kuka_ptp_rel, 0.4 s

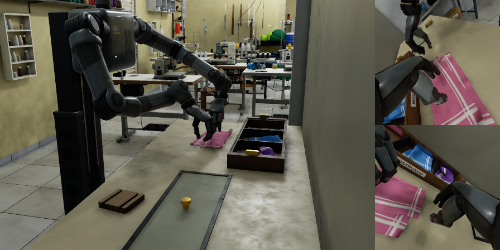R joints 23 21 -67 101 -9 -86 86, 470 11 64, 1 0 -100, 98 -20 1, 26, tips 17 24 123, 25 67 124, 6 67 125, -14 68 121. L joints 33 63 -56 101 99 -53 -65, 479 200 56, 0 1 -100, 2 100 1, 55, tips 17 -11 124, 27 -82 124, 6 -83 125, -16 -82 121. Torso joints 759. Base. Camera 792 -1399 501, -26 93 -26, 96 26 -1

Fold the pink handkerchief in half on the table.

R: PTP_REL {A1 1.00, A2 -5.63, A3 -2.49, A4 -10.48, A5 -2.15, A6 3.44, A7 4.23}
R: GRIP(17.9)
R: SET_thumb({thumb_x 0.1, thumb_y 6.0, thumb_z -1.1})
R: SET_index({index_x -0.3, index_y -3.7, index_z -0.2})
R: SET_middle({middle_x 0.0, middle_y -1.1, middle_z 0.0})
L: PTP_REL {A1 -0.08, A2 0.67, A3 0.35, A4 0.46, A5 0.43, A6 -0.24, A7 -0.10}
L: GRIP(55.3)
SET_torso({t1 1.2})
